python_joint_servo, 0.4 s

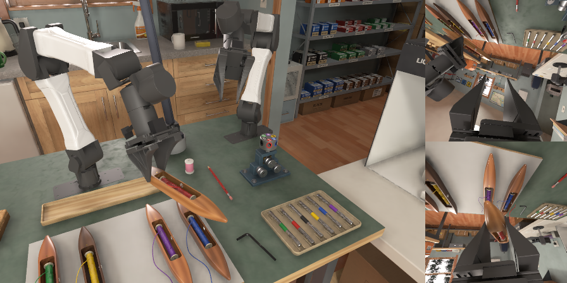R joints 32 -14 112 52 102 10, 323 -172 153, 52 7 -85, -29 95 -9, 34. L joints 57 -30 110 44 110 23, 255 74 265, 71 -47 -53, 46 87 -15, 40. Camera 840 -315 546, -75 43 -51, 50 86 -1
right.servo_j([0.551, -0.239, 1.958, 0.905, 1.783, 0.177])
right.gripper.move(0.034)
left.servo_j([0.997, -0.517, 1.919, 0.771, 1.916, 0.408])
left.gripper.move(0.040)

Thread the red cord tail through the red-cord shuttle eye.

right.servo_j([0.348, -0.281, 2.201, 0.743, 1.730, 0.270])
right.gripper.move(0.029)
